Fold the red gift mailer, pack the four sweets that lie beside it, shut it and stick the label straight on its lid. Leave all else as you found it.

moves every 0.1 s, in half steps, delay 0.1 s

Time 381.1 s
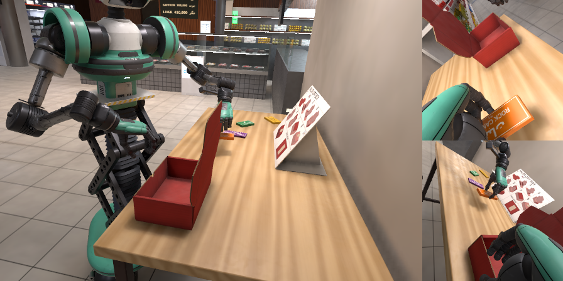C523 R446593432516598513576479562031t515524624i521570626m504570625r487571622l473572609e354576448 L510605506500600500511500599024t515481624i514427625m506456564r491459557l479460552e486560608

hold
L474496457501502502500r500498499l500499499
L448492415501504502500
L436482396502506499500
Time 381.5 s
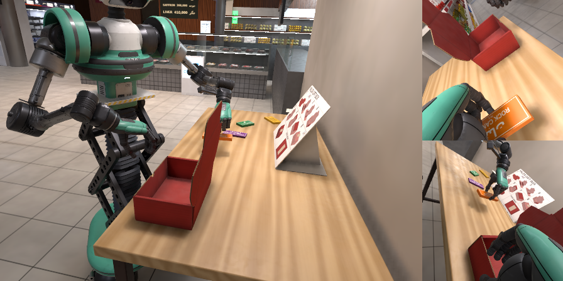C523 R446593432516598513576479562031t515524624i521570626m504570625r487571622l473572609e354576448 L506605501499600501513499599024t515481624i514427625m506455563r490458556l478459551e487561606

L435478397
L437476398500504500500
L440476398
L446478397498504501500t501474493i505527492l500499500
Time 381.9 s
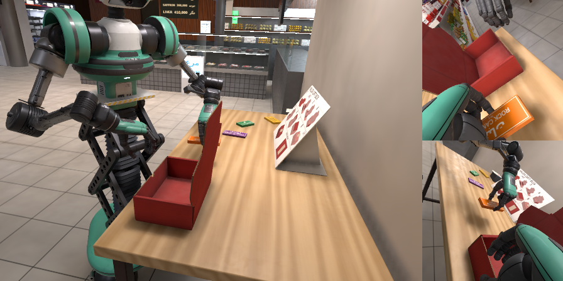C523 R446593432516598513576479562031t515524624i521570626m504570625r487571622l473572609e354576448 L493601479500600502516498599024t515481624i514427625m506455563r490457556l478459551e489570585

L450482392
L457488388497502499500
L463492386497502499500
L471500384497502499500
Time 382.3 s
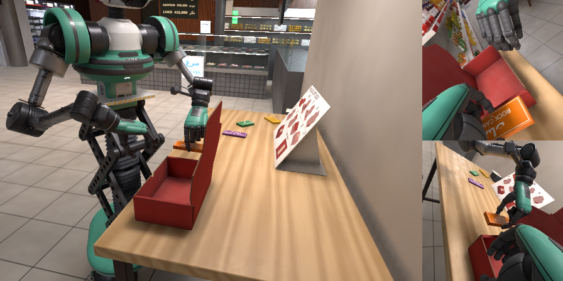C523 R446593432516598513576479562031t515524624i521570626m504570625r487571622l473572609e354576448 L483598455499600502518498598024t513481624i516427625m506455563r490457556l478458551e487573561

L478508384497502499500e490470400
L487522398497502499500e491466416
L496534418
L500552453
